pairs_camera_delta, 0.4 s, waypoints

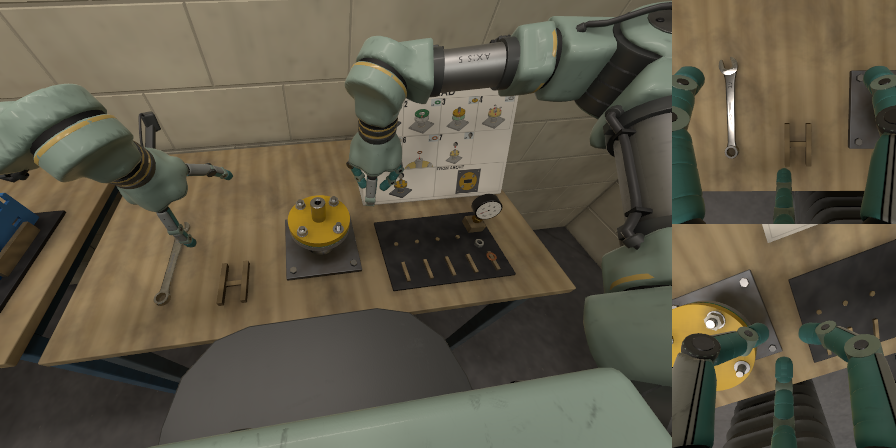R 77 -74 547, 8 49 87, 76 54 -37, 32, tips 0 -24 147, 21 12 147, -21 12 147. L -277 -48 492, -7 17 98, 80 -58 16, 142, tips 0 82 147, 71 -41 147, -71 -41 147. Base. Head -8 52. Camera 1387, 0 -62 -79

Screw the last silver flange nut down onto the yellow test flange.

R: position x=+161 y=+47 z=+38 rotation rx=+9.0 ry=-0.2 rz=-9.0 grip=-1 thumb thumb_x=+0 thumb_y=+0 thumb_z=+0 index index_x=+0 index_y=+0 index_z=+0 middle middle_x=+0 middle_y=+0 middle_z=+0 | L: position x=+1 y=+0 z=+0 grip=-1 thumb thumb_x=+0 thumb_y=+0 thumb_z=+0 index index_x=+0 index_y=+0 index_z=+0 middle middle_x=+1 middle_y=+0 middle_z=+0 | base forward=+0 left=+0 turn_left=+0.0
